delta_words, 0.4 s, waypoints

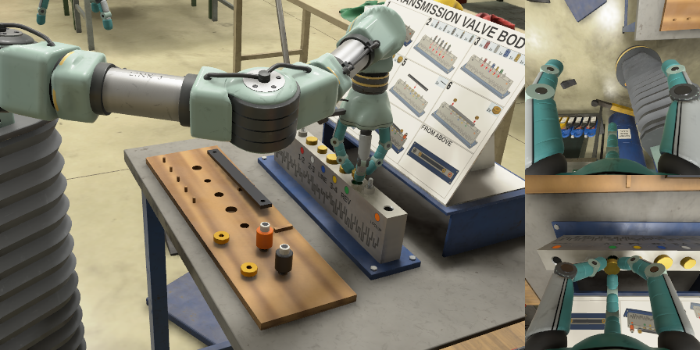R 187 516 989, 0 100 0, 9 0 100, 20, tips 0 -18 146, 15 8 146, -16 9 146. L -369 364 1354, 0 100 0, 79 0 -61, 142, tips 0 82 147, 71 -41 147, -71 -41 147. Base. Camera 644, 2 48 88, 100 -4 0

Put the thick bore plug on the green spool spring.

R down 6 close 14t500503499i497498499m503498499 L right 0 tipaway 0 B500500500
